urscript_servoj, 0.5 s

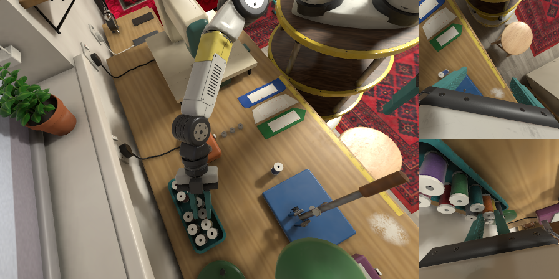R joints 31 78 40 41 -21 30 -42, 946 -318 73, 67 24 -71, -34 94 0, 27. L joints -9 25 0 96 -10 60 14, 606 99 273, 0 0 -100, 0 100 0, 110. Camera 948 -224 686, -35 -22 -91, -32 94 -11
servoj([0.5359, 1.3577, 0.6955, 0.7118, -0.3670, 0.5272, -0.7384]) # right
rq_move(192) # right
servoj([-0.1566, 0.4411, -0.0022, 1.6699, -0.1778, 1.0543, 0.2437]) # left
rq_move(0) # left

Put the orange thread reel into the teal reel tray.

servoj([0.5350, 1.3697, 0.6970, 0.7024, -0.3661, 0.5261, -0.7455]) # right
rq_move(204) # right
